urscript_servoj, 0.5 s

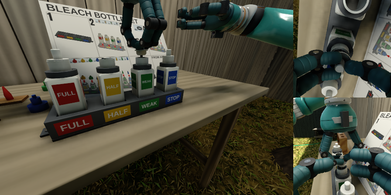R joints 68 50 -19 84 144 -83 20, 490 -90 222, -35 94 -1, 94 35 0, 20, tips 0 -19 130, 12 18 131, -12 18 131. L joints 129 49 -83 106 -75 82 125, 450 14 147, 4 -5 -100, 76 65 0, 3, tips 0 11 129, 12 -9 130, -12 -8 130. Torso joints 389. Base. Head 0 25. Camera 188 0 147, 91 0 -42, 0 -100 0
servoj([1.1823, 0.8656, -0.3342, 1.4656, 2.5113, -1.4539, 0.3531]) # right
rq_move(214) # right
set_thumb([0.000, -0.019, 0.130]) # right
set_index([0.012, 0.018, 0.131]) # right
set_middle([-0.012, 0.018, 0.131]) # right
servoj([2.2518, 0.8558, -1.4475, 1.8514, -1.3020, 1.4310, 2.1807]) # left
rq_move(250) # left
set_thumb([0.000, 0.011, 0.129]) # left
set_index([0.012, -0.009, 0.130]) # left
set_middle([-0.012, -0.008, 0.130]) # left
set_torso([0.389])
set_base([0.000, 0.000, 0.0000])
set_head([-0.0007, 0.4285])

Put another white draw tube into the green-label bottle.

servoj([1.2024, 0.8911, -0.3466, 1.4757, 2.4880, -1.4607, 0.3724]) # right
rq_move(215) # right
servoj([2.2492, 0.8496, -1.4518, 1.8498, -1.3088, 1.4286, 2.1836]) # left
rq_move(252) # left
set_index([0.012, -0.008, 0.130]) # left
set_base([0.000, 0.000, 0.0001])
